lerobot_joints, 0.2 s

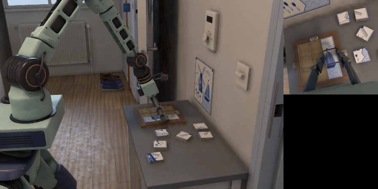R joints -49 41 -18 114 9 7 22, 500 265 38, 37 5 -93, 12 -99 -1, 51. Torso joints 364. Base. Camera 348 -938 631, 5 92 -38, 100 -6 -2
{"j1.pos": -49.3, "j2.pos": 41.1, "j3.pos": -18.1, "j4.pos": 113.6, "j5.pos": 8.7, "j6.pos": 7.5, "j7.pos": 22.3, "grip.pos": 37, "t1.pos": 363.8, "forward.pos": 0.0, "left.pos": 0.0, "turn_left.pos": 0.0}

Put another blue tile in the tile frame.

{"j1.pos": -49.0, "j2.pos": 41.7, "j3.pos": -17.9, "j4.pos": 113.4, "j5.pos": 8.8, "j6.pos": 7.2, "j7.pos": 22.3, "grip.pos": 30, "t1.pos": 363.8, "forward.pos": 0.0, "left.pos": -0.1, "turn_left.pos": 0.0}
